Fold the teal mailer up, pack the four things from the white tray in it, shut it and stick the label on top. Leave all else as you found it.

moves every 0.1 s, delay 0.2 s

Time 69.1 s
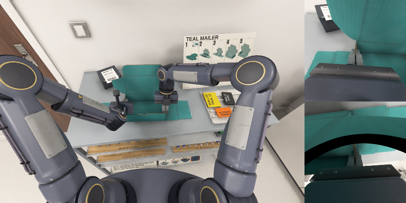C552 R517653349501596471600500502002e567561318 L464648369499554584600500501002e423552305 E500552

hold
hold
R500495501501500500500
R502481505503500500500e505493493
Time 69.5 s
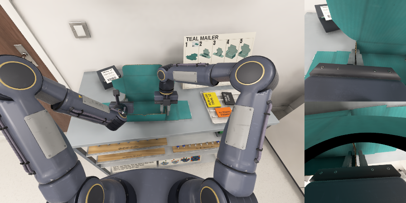C552 R517654348501596471600500502020e567561318 L464648369499554584600500501002e423552305 E500552

R503468507507500500500e507485485
R506469506512501500500
R509476502516501501500
R514482502516501501500
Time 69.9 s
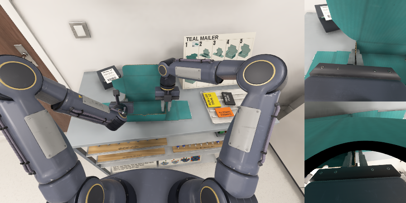C552 R518644351501598481600500502020e570555312 L464648369499554584600500501002e423552305 E500552

R521486504513501501500
R533493508508500503500
R544500511504500505500
R550504513501500505500 L499505501499500498500
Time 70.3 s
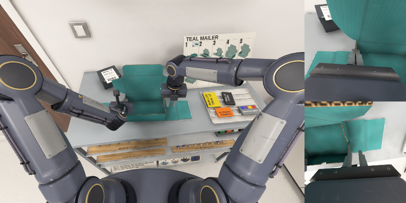C552 R528638353498600499600502501020e577548300 L464648369499554584600500501002e423552305 E500552

R549506512500500505500 L498505501499500497500
R549510510500500505500 L498505501499499497500
R545515507500500504500 L498505501499499497500
R538522503500500503500e520512500 L498505501499499496500
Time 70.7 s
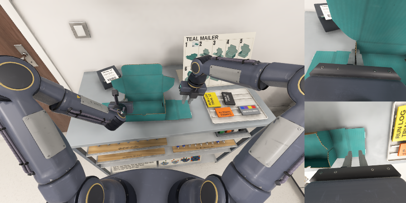C552 R548641358490599500599510501020e586549295 L463648369501554584600497501002e422552304 E500552

R527528500
R514531499
R503530499500500500500 L499505501499500499500
R491516499500500504500
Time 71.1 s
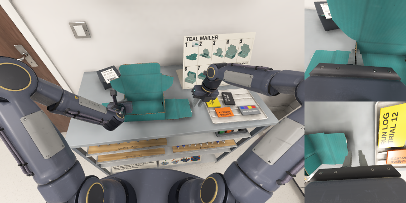C552 R561652359487599500599513501020e593554296 L463648369502554584600494501002e420552304 E500552

R483501499500500509500
R480487499500500513500
R481478499500500516540
R480470500500500518540 L500505500499499501500
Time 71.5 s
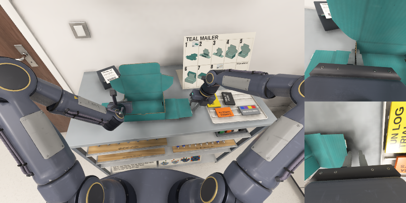C552 R556655359476597500597524501019e595557297 L463648369502554584600494501002e420552304 E500552

R479468500500500518540 L502505500499500502500
R476470500500500518540 L502505500499500502500
R473476499500500519540 L502505500499500502500
R467484499500500520500
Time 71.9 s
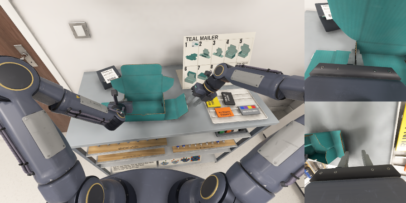C552 R548643359452588499588548501054e600557293 L463648369500554584600498502002e422552304 E500552

R463493499500500519500e514520507 L501505500499501501500
R456500499500500519500
R455506499500500518473
R458509499499500516500
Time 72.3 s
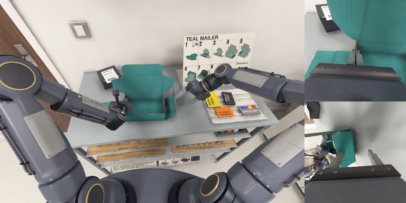C552 R533639359430571500571570501080e605565295 L463648369498554584600500502002e423552305 E500552

R463510499499501512500
R471505499500501503500
R478502499501500495500
R487502499501499487500
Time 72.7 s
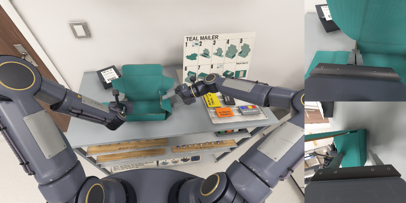C552 R517642359419559500559581500066e606574302 L463648369499554584600500502002e422552304 E500552

R493504499500500483500
R495505499500500481500
R497507499500500481500
R498508499500500480500
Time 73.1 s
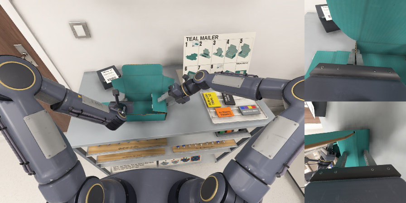C552 R513643359433575499575567500053e595563305 L463648369498554584600500502002e423552305 E500552

R499509499500500480500
R498509499501500481500
R498508499501500481500
R499508499500500481500
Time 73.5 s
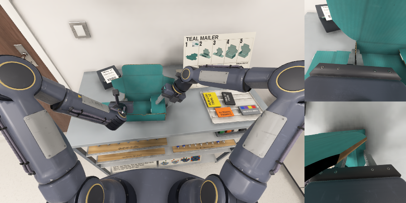C552 R512647359457590500590543500053e581555307 L463648369498554584600500502002e423552305 E500552

R501509500500500481500
R505509500500500482500
R508508499500500483482
R511507499500500485500
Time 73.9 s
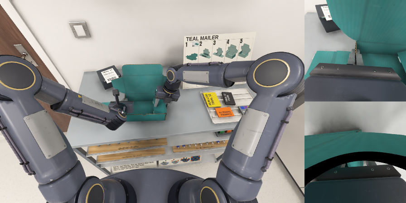C552 R513651359482598500598518501053e568552309 L463648369499554584600500502002e423552305 E500552

R510505499500500488500
R507503500500500493500
hold
hold
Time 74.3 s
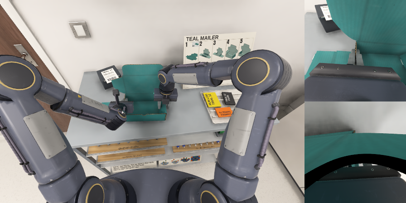C552 R516653359499600500600501501035e561552310 L464648369499554584600500501002e423552304 E500552

R503500500500500499473
hold
L498505500
R503502499500501499500
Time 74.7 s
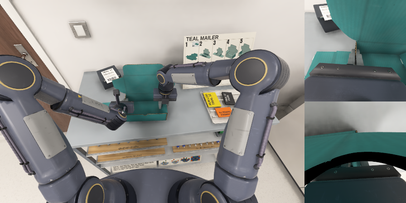C552 R516652359499600500600501501020e561552310 L464648369500554584600500500002e423552304 E500552

R500503499
L499505500500499500500
R498504499
R498507498500501500497e501505505
R498511498e501506506
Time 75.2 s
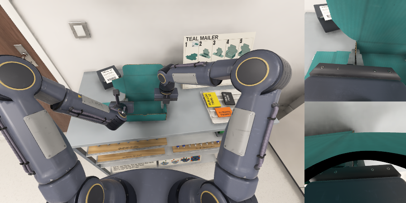C552 R517652359500600500600500501010e561551310 L464648369499554584600500501002e423552305 E500552

R498514498499500501505e499506507
R498515498499500501500e498506507
R498515498
hold
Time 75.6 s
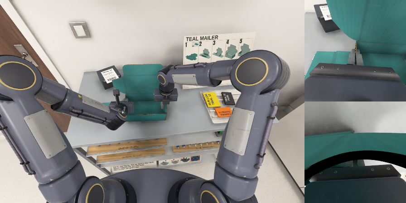C552 R517654359501600501600499502009e561552311 L464648369499554584600500501002e423552305 E500552

hold
hold
hold
hold
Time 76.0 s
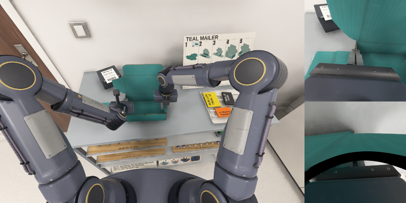C552 R517655359501600500600499502010e561553312 L464648369499554584600500501002e423552305 E500552

hold
R499504500500499501490
R500502502500497501500 L498505500500499500518
R501501502
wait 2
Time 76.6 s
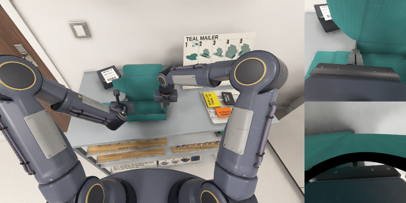C552 R517655360500600500600500504009e562553312 L464648369499554584600500501002e423552305 E500552

L499501497500500501500
L499492487499500501500
L500482476497499501500
R500501499 L500477478492498501500
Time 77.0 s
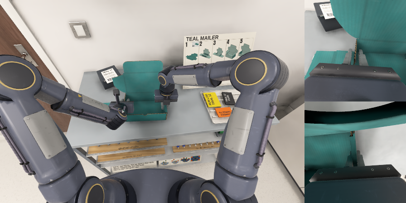C552 R517655359500600500600500505009e562553311 L464649368499557582600500501020e423550302 E500552

L500479486486498500500
L498482491483498499500
L493485492483498499500
L483491493483499499500
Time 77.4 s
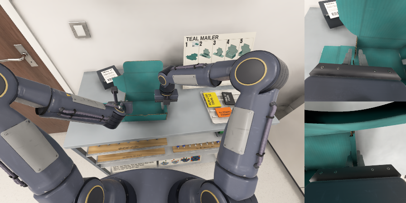C552 R517655359500600500600500504009e562553311 L463640360497568573600501504020e424540285 E500552

L473496495483500499500
L467499496482500499500
L466500496482500499500
L467501495482501498500
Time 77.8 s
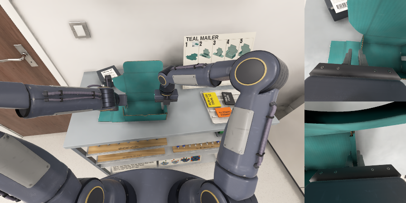C552 R517655360500600500600500504009e562553311 L454637358497584554600501505020e421538276 E500552

L466503495482501498500
R500501499499500501500 L465508495483501496500
R500501499499500503500 L466513496484501494500
R500501499500500504500 L464515497484501493500
